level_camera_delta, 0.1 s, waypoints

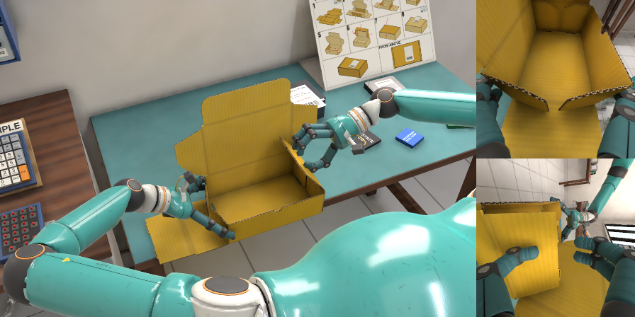R 111 804 842, -85 40 -35, -37 -92 -15, 47, tips 0 -31 129, 12 32 131, -12 32 131. L -82 905 789, 77 56 31, 39 -1 -92, 126, tips 0 92 135, 12 -90 137, -12 -87 139. Base. Camera 952, -3 69 73, 100 4 0

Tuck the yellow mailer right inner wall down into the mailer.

R514512507499500502501t500499501i500501500m500500500 L501498501500500500500t500498501i500503502m500501500 B501500500
